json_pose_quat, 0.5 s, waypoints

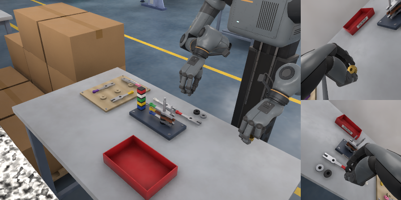R 452 -16 99, 1 0 -100, 99 13 1, 19, tips 17 29 123, 25 64 125, 6 64 124, -14 43 56. L 475 279 76, 1 0 -100, -100 4 -1, 21, tips 16 -26 123, 25 -65 125, 6 -64 124, -14 -42 56. Base. Camera 1122 575 619, -52 -66 -55, -79 61 2
{"right": {"position": [0.452, -0.016, 0.099], "rotation": [0.002, 0.658, 0.753, 0.002], "gripper": 0.019, "thumb": [0.017, 0.029, 0.123], "index": [0.025, 0.064, 0.125], "middle": [0.006, 0.064, 0.124], "ring": [-0.014, 0.043, 0.056]}, "left": {"position": [0.475, 0.279, 0.076], "rotation": [0.001, -0.692, 0.722, -0.005], "gripper": 0.021, "thumb": [0.016, -0.026, 0.123], "index": [0.025, -0.065, 0.125], "middle": [0.006, -0.064, 0.124], "ring": [-0.014, -0.042, 0.056]}, "base": [0.000, 0.000, 0.000]}

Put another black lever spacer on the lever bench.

{"right": {"position": [0.443, -0.017, 0.018], "rotation": [-0.004, 0.658, 0.753, 0.000], "gripper": 0.005, "thumb": [0.018, 0.040, 0.121], "index": [0.024, 0.057, 0.123], "middle": [0.006, 0.061, 0.123], "ring": [-0.013, 0.042, 0.057]}, "left": {"position": [0.476, 0.279, 0.076], "gripper": 0.006, "thumb": [0.018, -0.043, 0.119], "index": [0.024, -0.055, 0.122], "middle": [0.006, -0.057, 0.121], "ring": [-0.013, -0.042, 0.056]}}
